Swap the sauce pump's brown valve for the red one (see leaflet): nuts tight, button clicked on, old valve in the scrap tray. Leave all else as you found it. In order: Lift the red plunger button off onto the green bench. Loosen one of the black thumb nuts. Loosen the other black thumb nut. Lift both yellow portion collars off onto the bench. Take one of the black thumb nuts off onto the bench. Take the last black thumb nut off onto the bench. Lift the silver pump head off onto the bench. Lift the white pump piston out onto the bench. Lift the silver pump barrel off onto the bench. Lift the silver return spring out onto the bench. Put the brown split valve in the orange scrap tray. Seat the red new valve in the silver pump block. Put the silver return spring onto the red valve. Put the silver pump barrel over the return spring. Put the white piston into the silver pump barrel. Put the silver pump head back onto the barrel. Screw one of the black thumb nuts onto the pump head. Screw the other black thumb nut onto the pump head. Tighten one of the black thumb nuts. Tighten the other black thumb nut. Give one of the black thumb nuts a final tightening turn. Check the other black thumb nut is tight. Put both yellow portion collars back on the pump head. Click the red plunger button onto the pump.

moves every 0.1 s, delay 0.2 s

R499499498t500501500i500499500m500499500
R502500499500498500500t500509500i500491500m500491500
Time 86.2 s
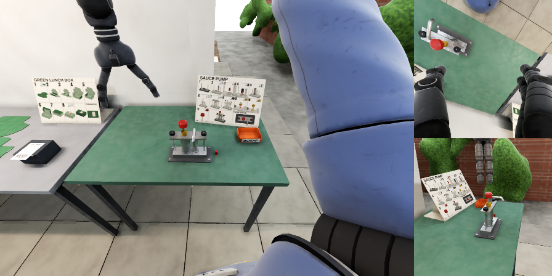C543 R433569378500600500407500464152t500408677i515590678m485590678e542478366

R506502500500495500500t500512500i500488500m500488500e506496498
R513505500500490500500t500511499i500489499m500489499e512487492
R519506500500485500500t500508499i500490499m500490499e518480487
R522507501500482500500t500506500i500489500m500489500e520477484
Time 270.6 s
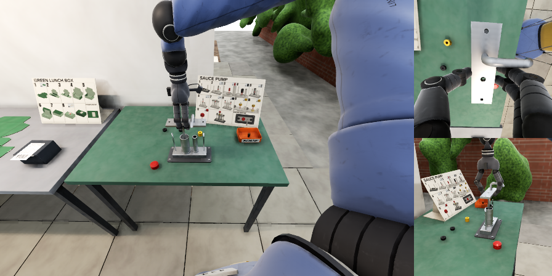C543 R480602384503600499499499400046t500466676i515535678m485535678e581483369

R500503498
R500503498
R499503499
R499503499
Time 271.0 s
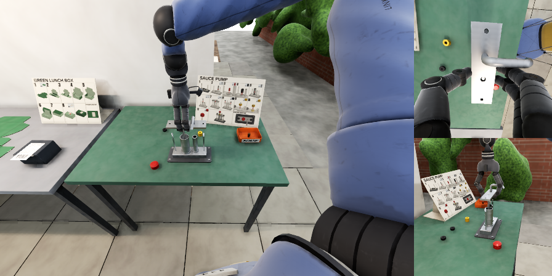C543 R480604384503600499499499400046t500466676i515535678m485535678e581485369

R499503498
R499503498
R499503499
R500503499
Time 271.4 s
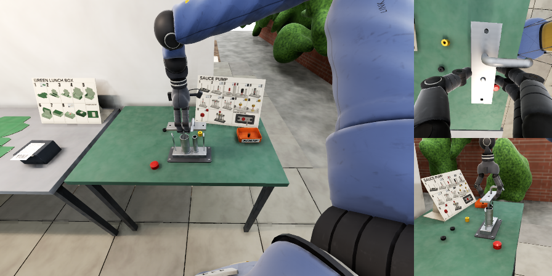C543 R480607384503600499499499400046t500466676i515535678m485535678e581486370

R500503499
R499503498
R499503498
R499503499
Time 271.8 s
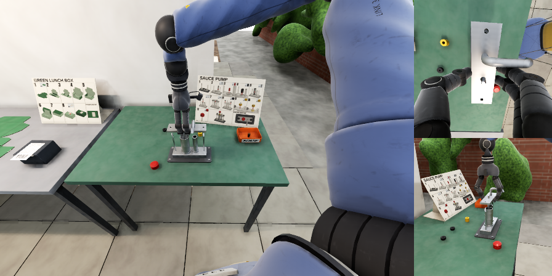C543 R480609384503600499499499400046t500466676i515535678m485535678e580488371

R500503499e499503502
R500503499e499502501
R499503499e499503502
R499503498
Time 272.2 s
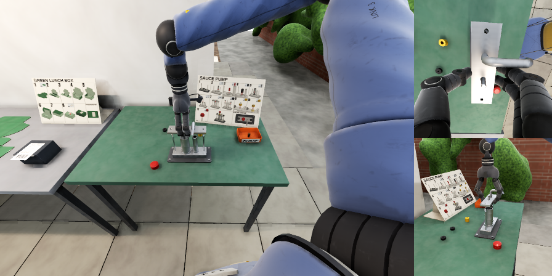C543 R480612384503600499499499400046t500466676i515535678m485535678e580489372

R499503498
R500503499
R500502499
R499502499
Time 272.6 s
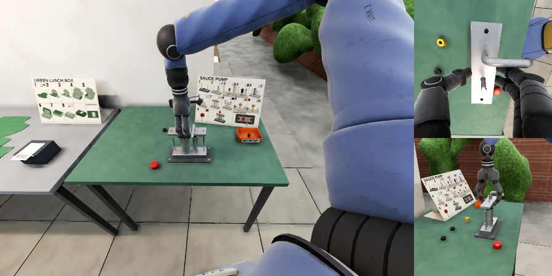C543 R480614384503600499499499400046t500466676i515535678m485535678e579490373

R499503498
R499503498
R500503499
R500503499
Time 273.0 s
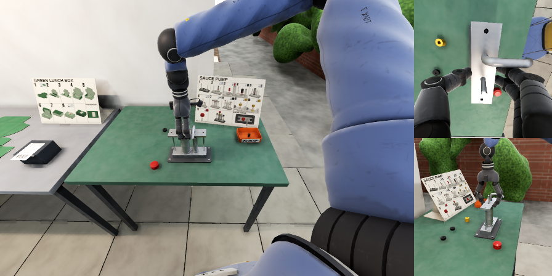C543 R480617384503600499499499400046t500466676i515535678m485535678e579491374

R499504499
R499503499
R500503498
R500503498
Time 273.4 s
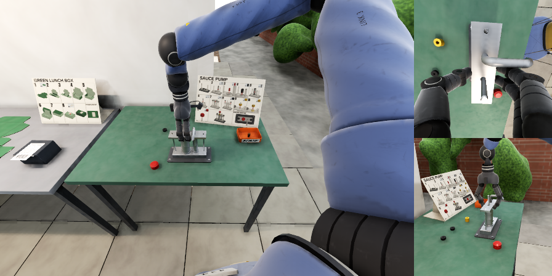C543 R480619384503600499499499400046t500466676i515535678m485535678e579493375

hold
R499499499
hold
hold
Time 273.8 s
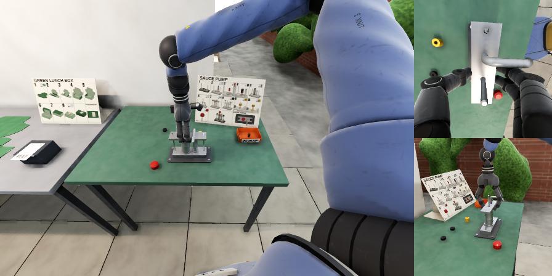C543 R480621384503600499499499400046t500466676i515535678m485535678e578494375

R499500499t500520494i500486497m500486497
Rt500509500i500494500m500494501
Rt500484507i500514505m500518505
Rt500456505i500534505m500539504
Rt500446499i500549500m500544500
Rt500462495i500539496m500538495
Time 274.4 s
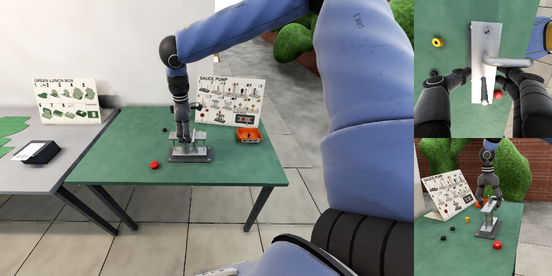C543 R480621384503600499499499400062t500458681i515542682m485544682e578494376

R500498498t500482495i500523494
Rt500492497
Rt500495497i500504498
R499497499t500503499i500497499m500496499
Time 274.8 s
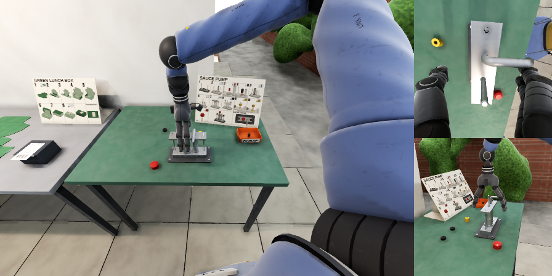C543 R480621384503600499499499400152t500411678i515588679m485589679e578494376

R499490499t500512500i500488500m500489500
R500479499t500513500i500488500m500490499e503489493
R500465498t500510500i500489500m500490500e505481489
R499456499t500507500i500489500m500490500e506479487
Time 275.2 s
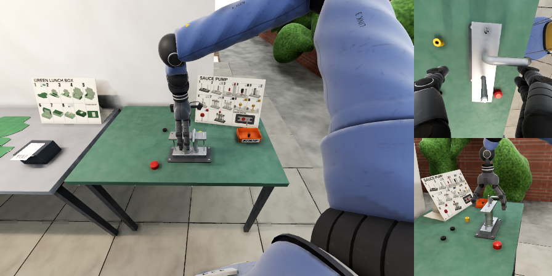C543 R480618384503600499499499400142t500417677i515581678m485581679e579494375

R497454504500499500500t500506500i500489500m500489500e503479487
R495458511500498500500t500506500i500489500m500490500e498483489
R490470524500497500500t500506500i500489500m500490500e490490495
R486484536500496500500t500507500i500489500m500489500e482497501
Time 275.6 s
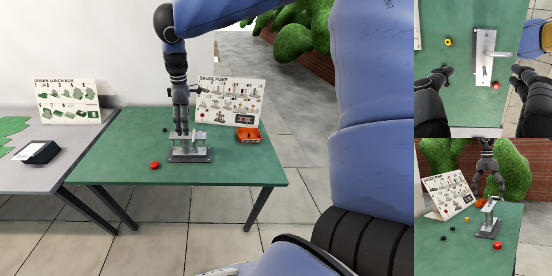C543 R479600386502600499500499400119t500427677i515567678m485569679e581484369

R483498543500496500500t500508500i500489500m500489500e477503506
R483509543501496500500t500508500i500489500m500489500e475509510
R485517541502496501500t500509500i500488496m500489500e477514512
R486522538502496501500t500509499i500488490m500489494e478518513
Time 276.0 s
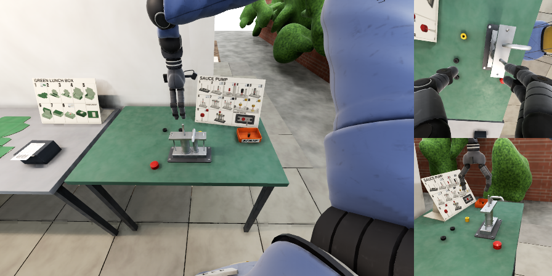C543 R473595403502600498506498400097t500436677i515554678m485556678e574481368

R488529534502497501500t500509500i500488485m500488489e478521514
R488533531502497501500t500509500i500489486m500487483
R489537528501497501500t500511493i500491491m500489487
R490541524501497501500t500512489i500497497m500496493
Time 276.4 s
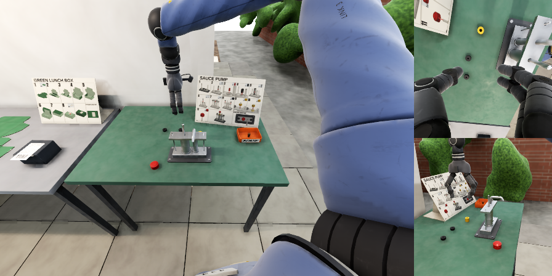C543 R467606420501600499511499401069t500447677i515537666m485540670e563487373

R493544519502498501500t500512484i500497499m500497498
R494545515502499501500t500512488i500498500m500497500
R495546510501499501500t500507496i500499500m500499500e494541517
R496547507t500502504i500494498m500494498e495544517
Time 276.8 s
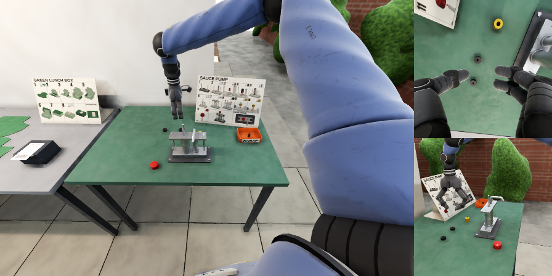C543 R464625430500600499515499401046t500463663i515531660m485532660e555499379

R498543504502499500500t500494504i500499500m500499500
R499534501t500499497
R499519499t500502495i500502501
R500507499t500504496
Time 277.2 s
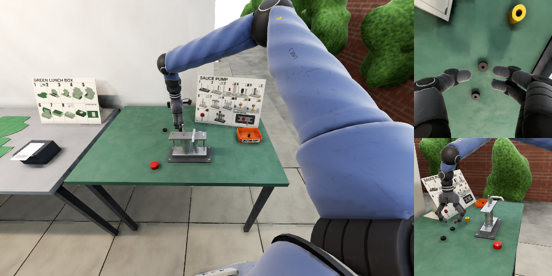C543 R462645433501600500517500401041t500464664i515528659m485528660e552515385

hold
Rt500502500
hold
Rt500501500
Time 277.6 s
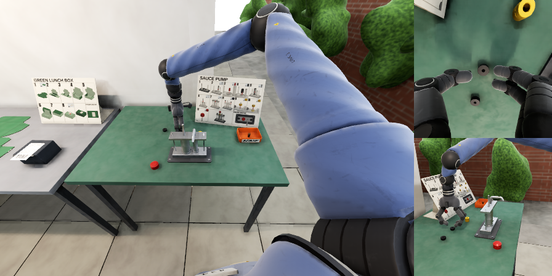C543 R462648434500600501517501401039t500468659i515529660m485529660e552518386

R500500498
R500504498
R501509499
R500512500
R500512500
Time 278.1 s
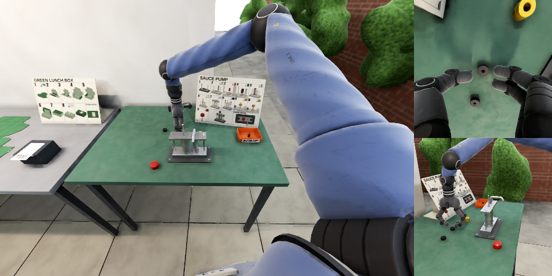C543 R463650434500600501517501401038t500469659i515529660m485529660e552519387

R499508499
R500504498
hold
hold
